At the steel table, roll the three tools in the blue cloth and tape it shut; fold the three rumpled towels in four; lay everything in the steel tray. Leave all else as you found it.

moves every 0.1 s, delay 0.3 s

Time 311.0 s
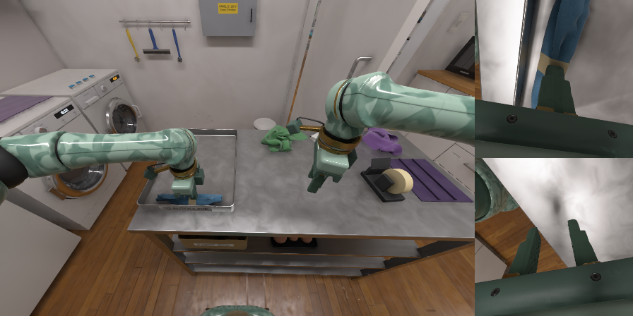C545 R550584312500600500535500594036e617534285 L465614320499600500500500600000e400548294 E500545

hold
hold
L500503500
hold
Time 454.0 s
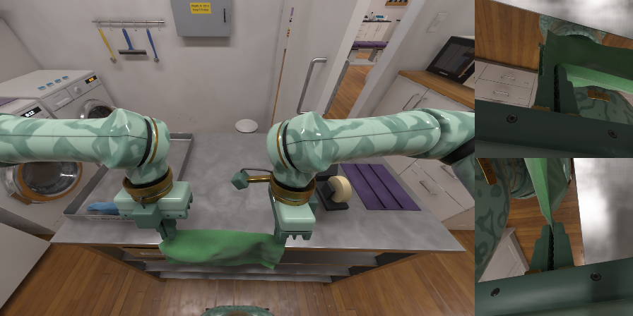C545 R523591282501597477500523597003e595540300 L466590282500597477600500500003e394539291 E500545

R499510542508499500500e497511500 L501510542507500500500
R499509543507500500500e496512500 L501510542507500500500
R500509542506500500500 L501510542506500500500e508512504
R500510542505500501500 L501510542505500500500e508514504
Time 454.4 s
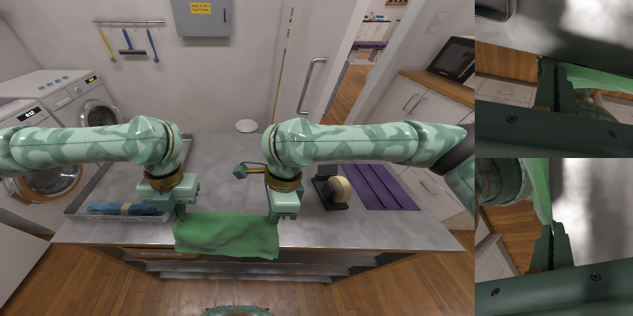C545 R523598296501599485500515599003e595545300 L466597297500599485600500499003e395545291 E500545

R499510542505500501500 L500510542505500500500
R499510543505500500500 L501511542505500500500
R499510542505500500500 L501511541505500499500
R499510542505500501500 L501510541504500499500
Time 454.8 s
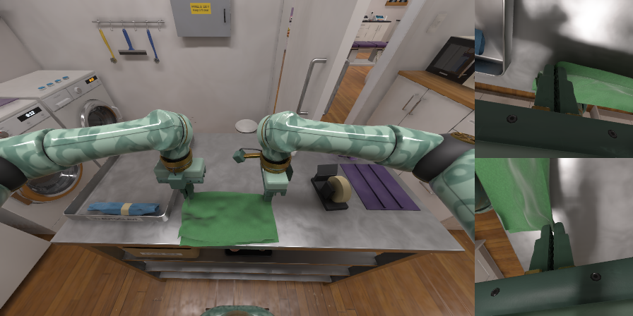C545 R523603315501600492500508600003e593551300 L466602315500600492600500499003e399550293 E500545

R500510541 L501511540503500500500
R500511541503500500500 L502512540
R499511540 L502512539
R499510536 L501511536
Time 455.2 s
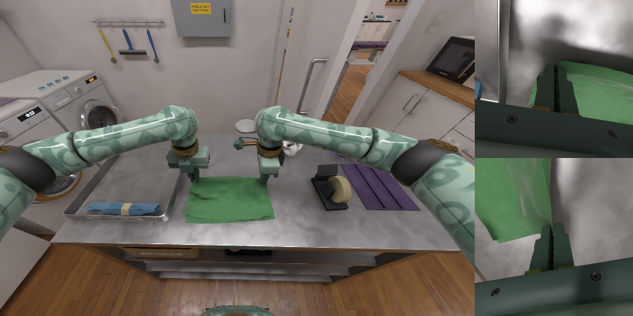C545 R523609333501600498500502600003e588555301 L466607334500600498600500499003e405555296 E500545

R499508531 L501509530
R499506522 L501506521
R499503514 L501503513
L501500506
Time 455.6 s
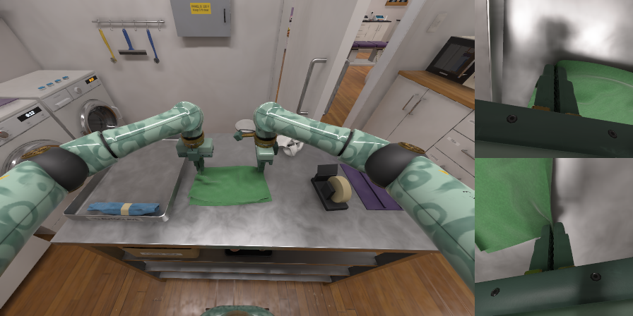C545 R523614350501600499500501600003e578559303 L466613350500600498600500499003e416559300 E500545

hold
R500499500
L500499500501500500500
hold
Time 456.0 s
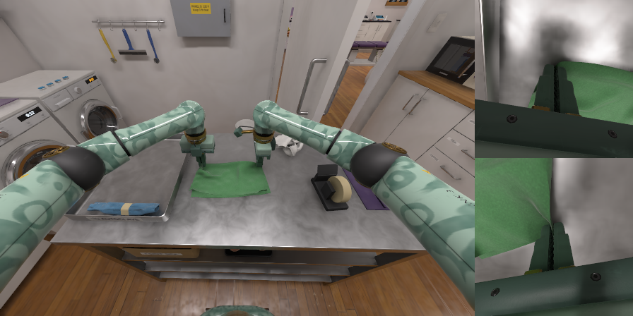C545 R523616357501600499500501600003e572559304 L466615357500600499600500499003e421560301 E500545

hold
hold
R501500500
R502502501501500501500
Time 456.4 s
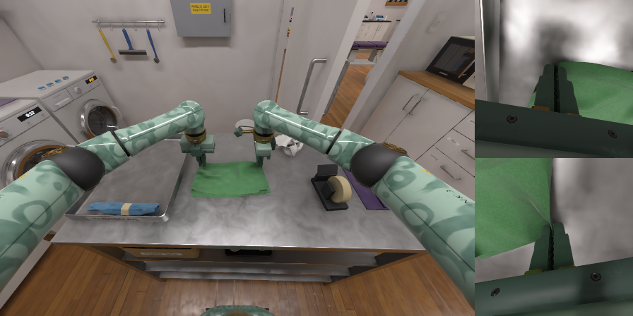C545 R523616357501600500500500600003e572559304 L466615357500600500600500499003e421560301 E500545

R502503501501500501510
R501502500500500501508
R501500500500500500521 L500499500501499500500
R501498500500501500500
R500494499500502500511 L500500499500500500500
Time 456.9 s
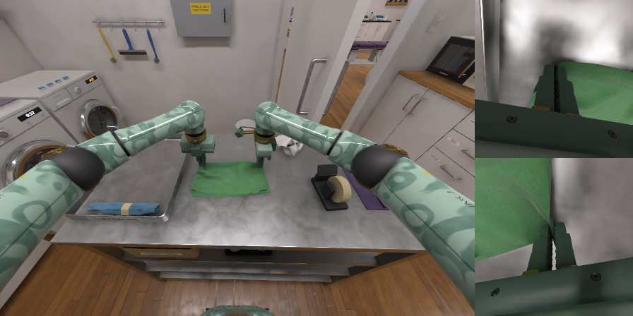C545 R524617357500600500500500600013e573560304 L466615357500600500600500499003e420560301 E500545

R499487496500505500500 L500500499
R497483493501508500500
R493483490501511500500 L500499500499500500500
R488485488501514501505 L500500500498500500500
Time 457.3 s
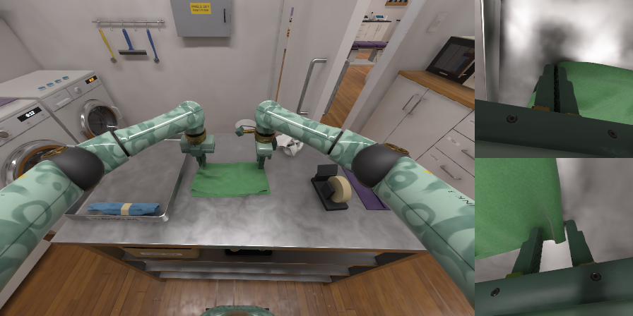C545 R524616357500600500502500600030e573560304 L466615357500600500600500500003e420560301 E500545

R484491486501516501500 L500500500498500500500
R481496485502517502503 L501500499498500500500
R480498484502517502500 L500500499497500500500
R479498484502518501503 L500501500497500500500
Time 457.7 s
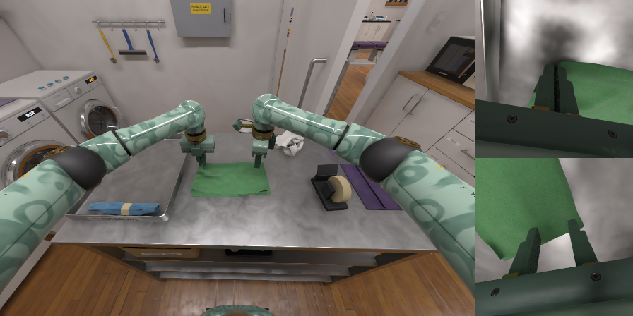C545 R520609353499600503521498598035e576556304 L466615357500600498600500500003e421560301 E500545

R480499484502518501500 L500501500497500500500
R479498484502517502504
R480498484502517502500 L500500499498500500500
R480499484502518501503 L500500499497500500500
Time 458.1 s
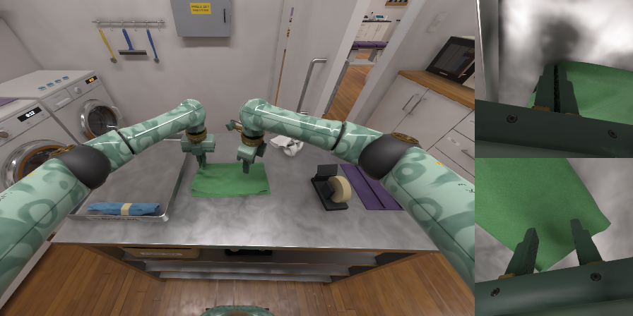C545 R511608346498600507547495588041e574554305 L466616357500600494600500500003e423560302 E500545

R479499484502518501500 L500501500497500500500
R479498485502517501500 L500501500497500500500
R478499487502517502500
R477501489502518502505 L500500500499500500500
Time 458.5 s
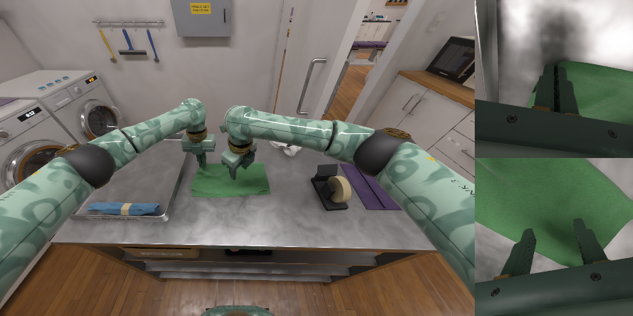C545 R502608340499599511569493572048e570552306 L466616357500599490600500500003e426559303 E500545

R475502492502517502500e478501500
R473503495502517503500
R472503496501518504500
R472503497501518503504 L500499499
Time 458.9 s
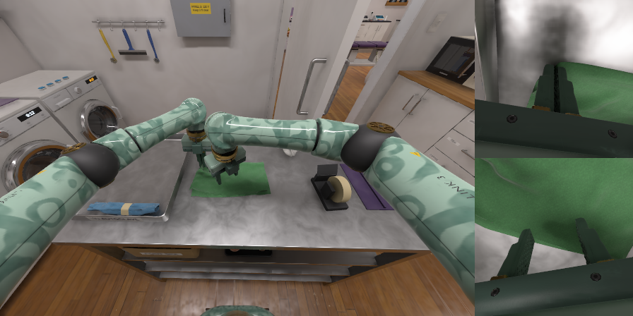C545 R491608334500599515586493551053e563550307 L466617358500599487600500501003e428559303 E500545

R471503497502517503500
R472503496502516503500
R475502497502515503500
R479502498502513503500
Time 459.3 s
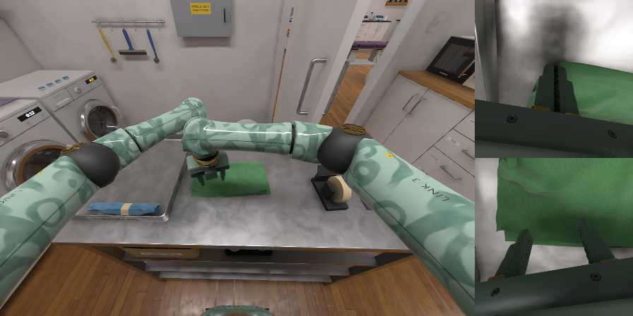C545 R479610333500599517597496525057e551550306 L466616357500599487600500500003e428559303 E500545

R485502498501509502500
R491501498500506501503
R496500499
hold
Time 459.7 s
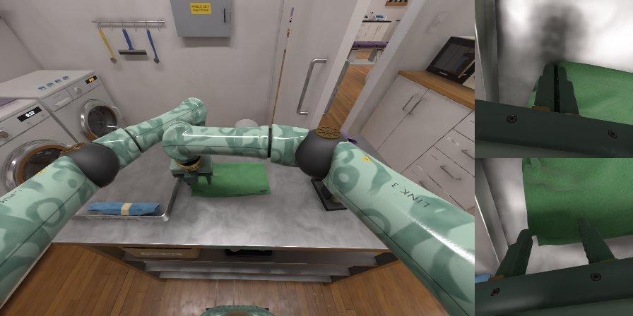C545 R469611332500598519600499504057e540550303 L466616357500599487600500500003e428559303 E500545

hold
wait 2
R499503500501500499497
R498507500501500498496
R497510500500500497500
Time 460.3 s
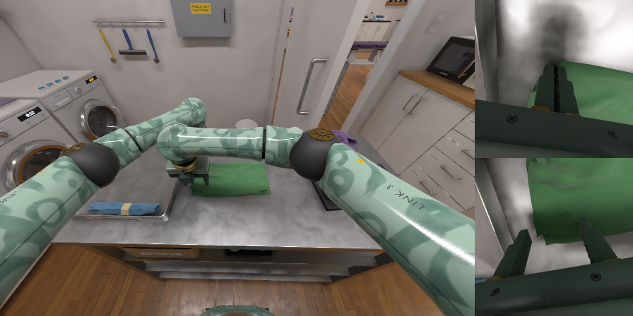C545 R467611331500598519600500500060e537550302 L466616357500599487600500500003e428559303 E500545

R497511500500500497500
R498510500500500498500
R499506500
R500502500
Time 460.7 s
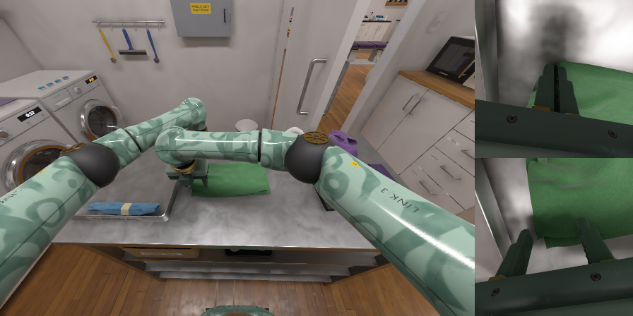C545 R466614332503598519600497500056e534551301 L466616357500599487600500500003e428559303 E500545

hold
hold
R500500499
R501501499
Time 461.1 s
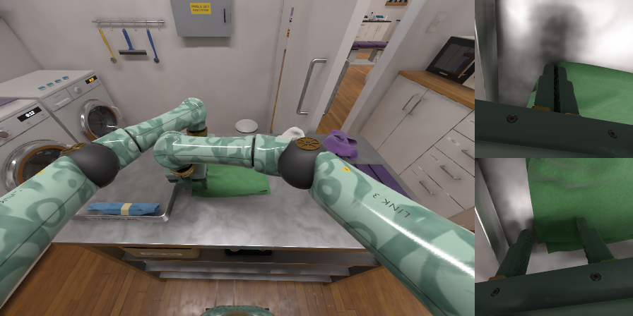C545 R466617332505598519600495500056e532553300 L466616357500599487600500500003e428559303 E500545

R501502500
R500503501
R500503500
R500503500
R500503500
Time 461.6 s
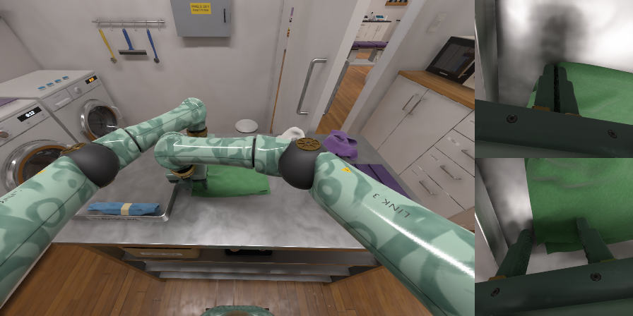C545 R466618332505598519600495500056e532553300 L466616357500599487600500500003e428559303 E500545

hold
L500500500499501500500
hold
L500500500500500500500
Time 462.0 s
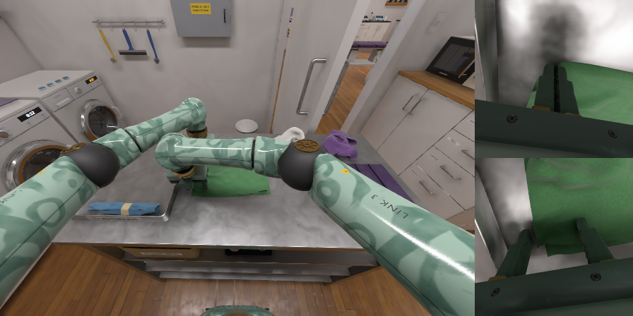C545 R466619332504598519600496500056e532554300 L466616358500599487600500500003e428559303 E500545

R501503500500500499494
R502503500
R504503500500500499494
R505503500
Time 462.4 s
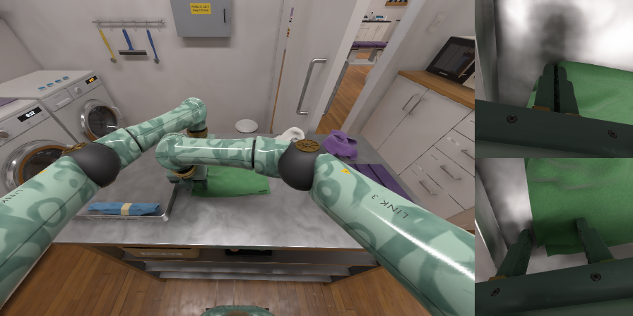C545 R466619332504598519600496500056e532554300 L466616357500599486600500500003e428559303 E500545

R506503500500500499492
R506503500
R504503500500500500495
R505503500
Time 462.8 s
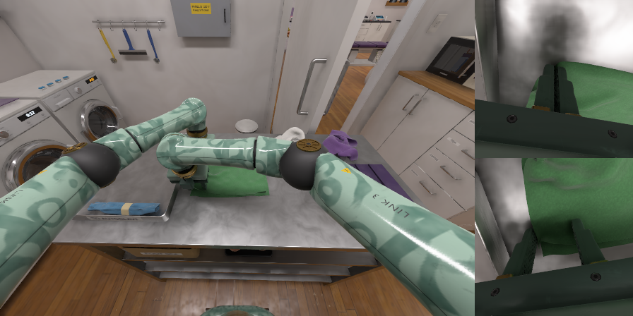C545 R466619332504598519600496500045e533554300 L466617357500599486600500500003e429559303 E500545

R504503500500500500494
R504503500
R504503500500500500494
R505503500
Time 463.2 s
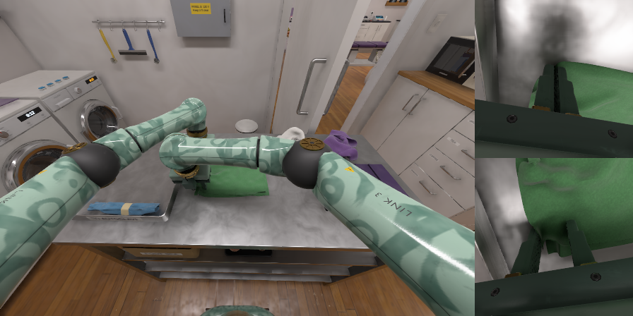C545 R468619332504598519600495500032e534554301 L466617357500599486600500500003e428559303 E500545

R504503499500500500494
R504503499
R504503500500500500495
R504503500
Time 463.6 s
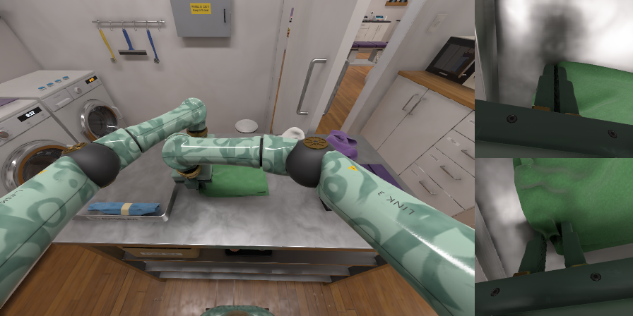C545 R470619332505598519600495500020e536554301 L466617357500599486600500500003e428559303 E500545

R504504500
R504503499
R504503499
hold
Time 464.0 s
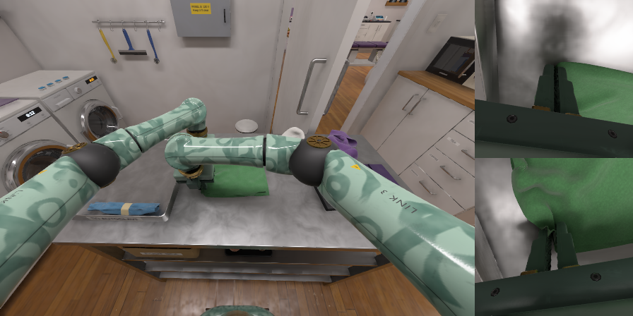C545 R471619332505598520600495500009e538554302 L466617357500599486600500500003e428559303 E500545

hold
hold
R501504500
hold
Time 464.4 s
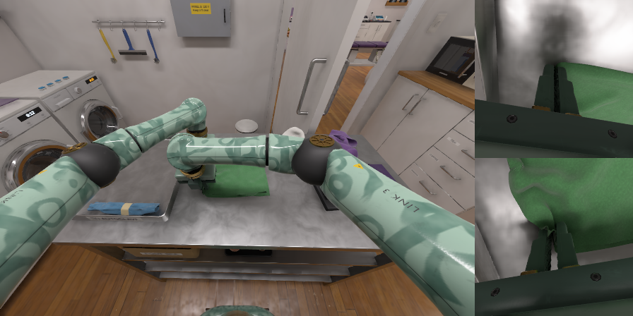C545 R472619332504598520600495500009e539554303 L466617357500599486600500500003e428559303 E500545

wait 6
R501503500500500500505
R501502500500500500495
R501502500500501500493
R501502499500501500495
hold
hold
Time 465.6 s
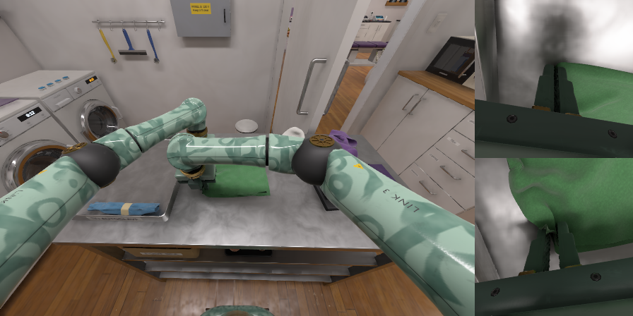C545 R472619332505598520600495500004e539554302 L466617357500599486600500500003e428559303 E500545

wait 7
R499500499 L500498500
R499499499 L499496500
R498495499499499500500 L498492499501500500500
R496491499499499501500 L498489498
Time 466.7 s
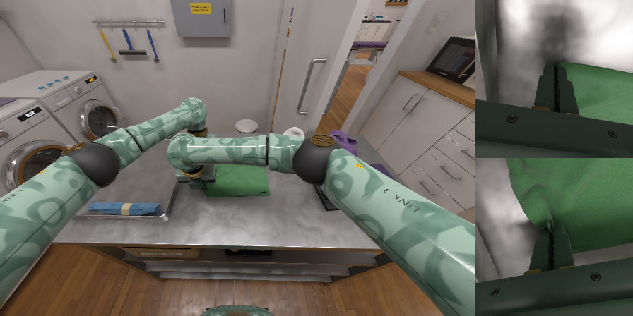C545 R472619332505598520600495500003e539554303 L466617357500599486600500500003e428559303 E500545

R495488498 L498487498
R495487498500500501500 L498485498
R495485498 L498483498501500500500
R495483498500500501500 L498481497
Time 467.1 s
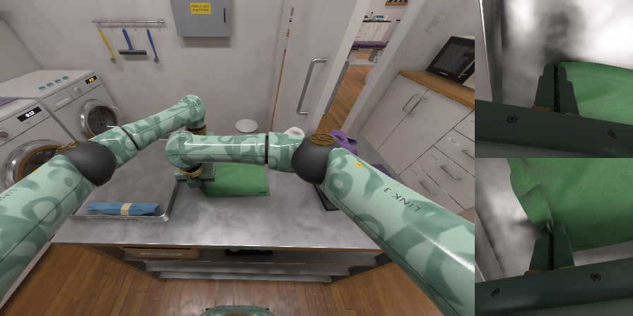C545 R471617332504598519600496500003e539553302 L465614357500599487600500500003e426558303 E500545

R494480497500500501500 L497478497
R494478496 L498475497
R494477496 L498473496
R494475496499500501500 L497472496
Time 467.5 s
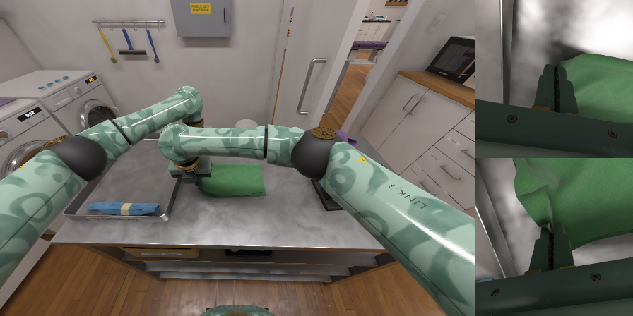C545 R469610331502598519600498500003e538549303 L465606356500599488600500500003e423554303 E500545

R494475496 L498472496
R495476496 L498473497
R495478497 L498476497
R495481497 L498479497
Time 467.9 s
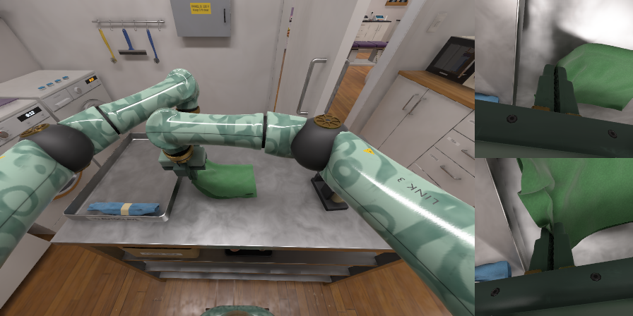C545 R466600330501598519600499500003e536543303 L463595355500599488600500500003e421548303 E500545

R497487498 L499485498
R499491499 L500490499
R500496499500500501500 L500495499
hold
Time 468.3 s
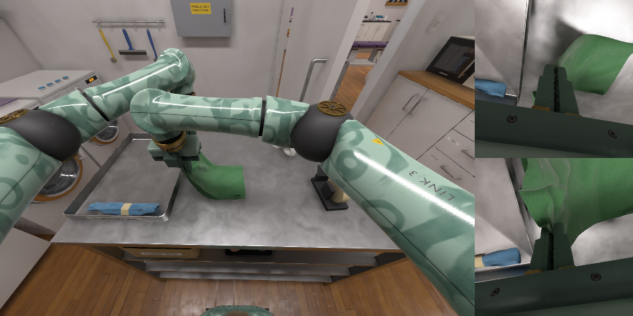C545 R464590329501598518600499500003e534537302 L463584353500599488600500500003e419541303 E500545

R500499499
hold
hold
hold
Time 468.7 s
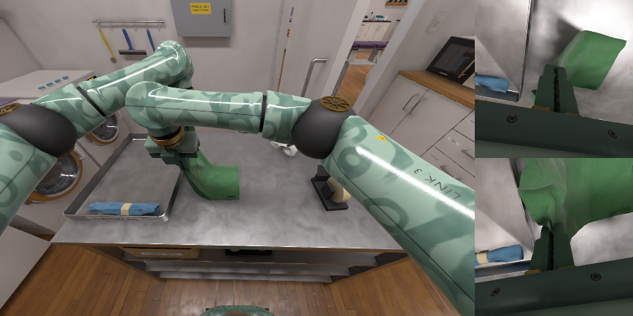C545 R463588328500598518600500500003e534536302 L462581353500599488600500500003e419539303 E500545

B500502500
B500508500
B500515500
B500522500
B500530500
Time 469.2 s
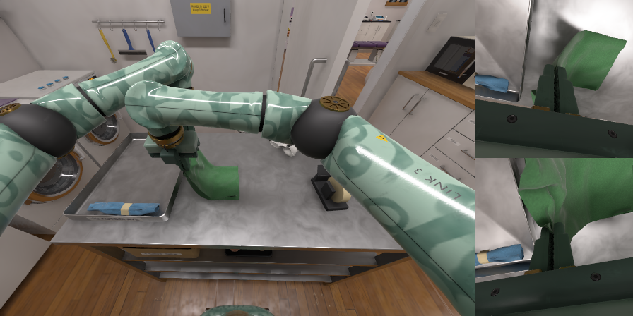C545 R463588328500598518600500500003e534536302 L462581353500599488600500500003e419539303 E500545

B500536499
B500542499
B500547500
B500551500
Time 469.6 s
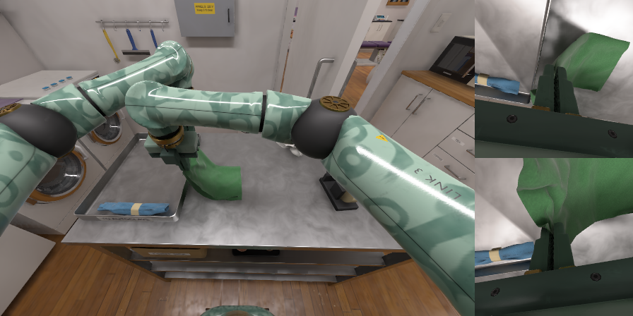C545 R463588328500598518600500500003e534536302 L462581353500599488600500500003e419539303 E500545

B501554500
B501555500
R500500500 B500557499
B500556499
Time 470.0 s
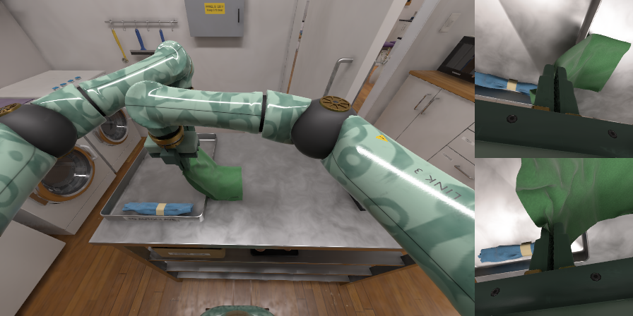C545 R463588328500598518600500500003e534536302 L462581353500599488600500500003e419539303 E500545

L501499499 B500556500
B500553500
B500550499
B500546500
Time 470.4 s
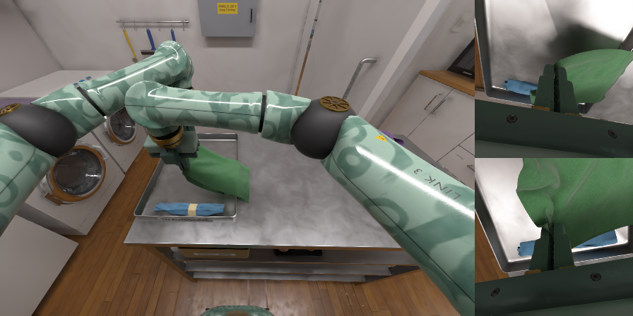C545 R463588328500598518600500500003e534536302 L462581353500599488600500500003e419539303 E500545

B500540500
B500534500
B500528500
B500520500
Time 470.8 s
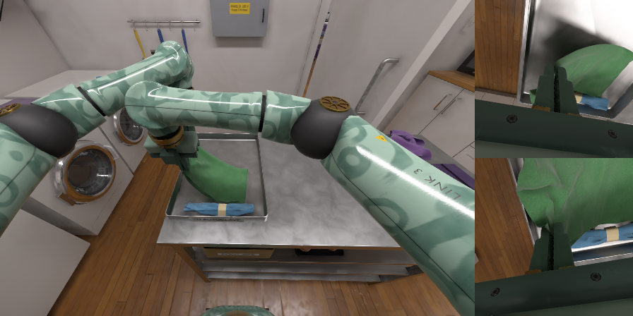C545 R463588328500598518600500500003e534536302 L463582353500599488600500500003e419539303 E500545

B500513500
hold
hold
hold
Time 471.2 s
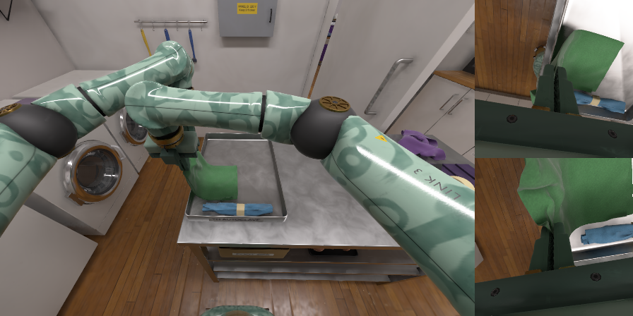C545 R463588328500598518600500500003e534536302 L463582353501599488600499500003e419539303 E500545

hold
hold
hold
hold
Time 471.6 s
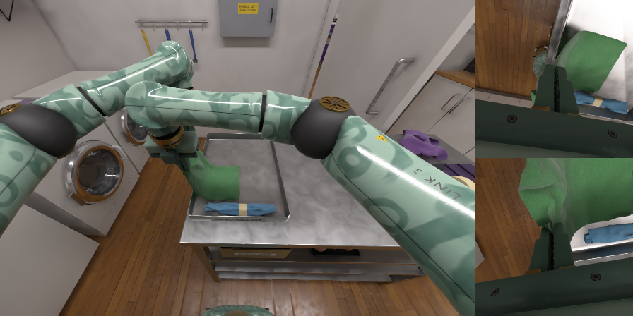C545 R463588328500598518600500500003e534536302 L462582353500599488600500500003e419539303 E500545

R502502499 L502501499
R504504499 L504504500
R507508500 L508508500
R510511500500500501500 L511510500500500501500
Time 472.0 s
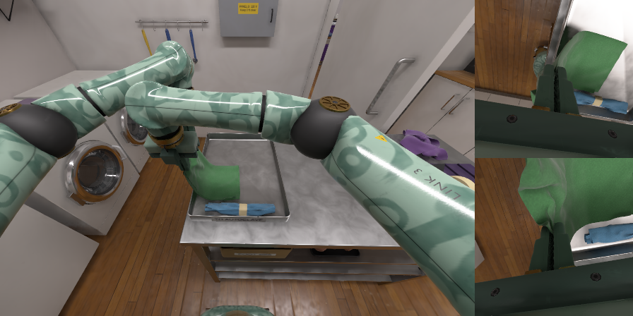C545 R463588328500598518600500500003e534536302 L462582353500599488600500500003e419539303 E500545

R513512499501500503500 L515511500500500503500
R516511499500500504500 L518511500500500504500
R517509499500500505500 L520510500501500505500
R516507499500500505500 L521508500501500506500
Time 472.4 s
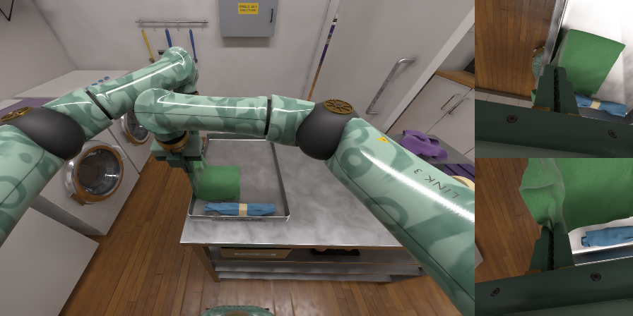C545 R466592329499598519600501500003e538538303 L466585353500599488600500500003e422541304 E500545

R517506499500500506500 L521507499500500506500
R517506499499500507500 L521506499500500506500
R517506499499499507500 L520508499501500507500
R515507499500499507500 L519509499501500507500
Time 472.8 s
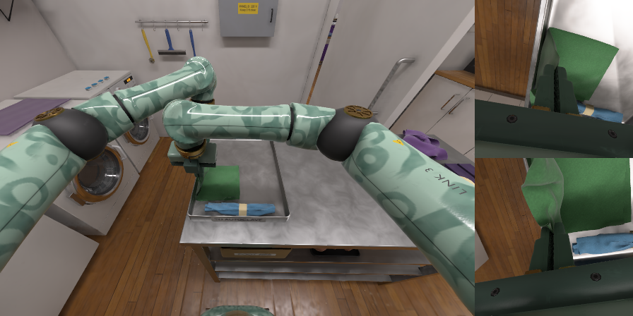C545 R473596329492598520600508500003e549542306 L474590354492599488600508500003e432542306 E500545

R514509499500500507500 L519511499500500507500
R514510499500500507500 L518513500500500507500
R513511499500500507500 L517514500501501507500
R512511499500500508500 L516515499501501508500
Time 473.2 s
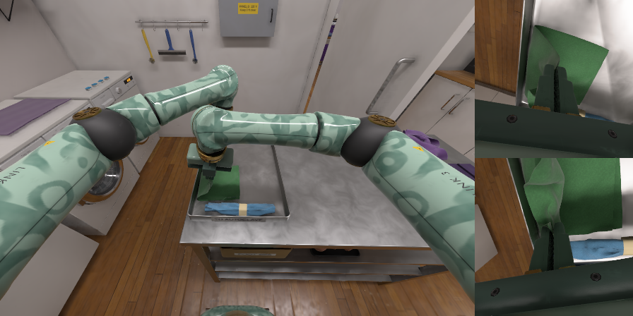C545 R480599329482596519598518501003e562547307 L483594354482598488598518501003e445543306 E500545

R511512499500500508500 L515515499501500508500
R510513499500500507500 L513513499501500506500
R508512499500500507500 L507508499501500504500
R506510499500500506500
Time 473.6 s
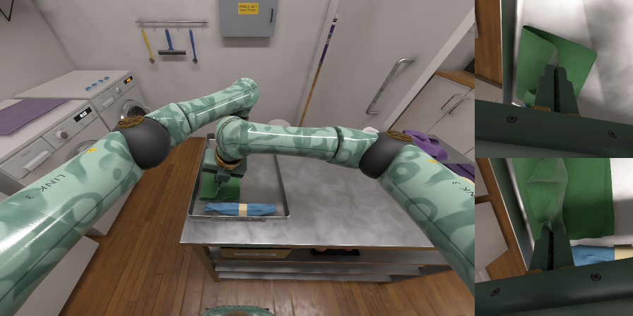C545 R486604329471594519596529500003e574554305 L490600354471595487596529500003e462546304 E500545

hold
R501501500
hold
R500500499
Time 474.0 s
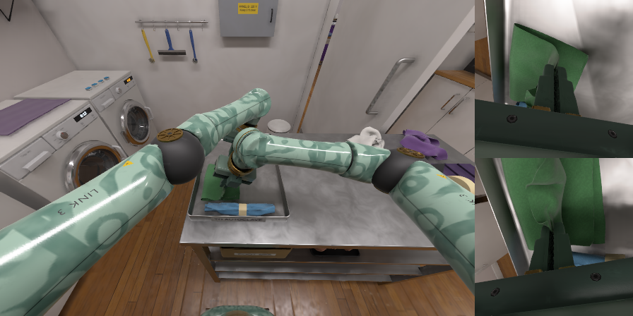C545 R490610329462591519592539500003e582562302 L494604353465593488594535501003e476547298 E500545

hold
hold
R499500499
hold
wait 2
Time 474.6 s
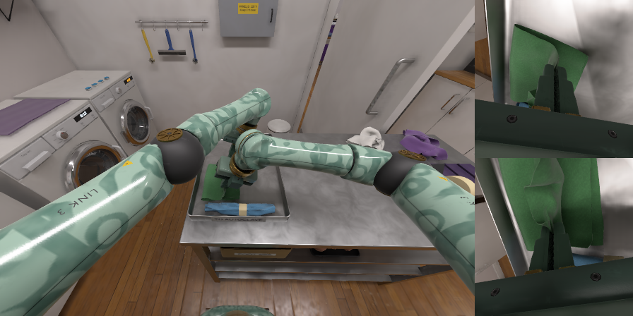C545 R490610329462590520592539500003e582562301 L494604354465593488594535501003e476547298 E500545

R500501500 L501501500500501498500
R500502500500500498500 L502503500501501497500
R501503500500500494500 L502507500501500494500
R503504500501500492500 L504510501502500491500
R503505500502501491500 L505512501503501490500
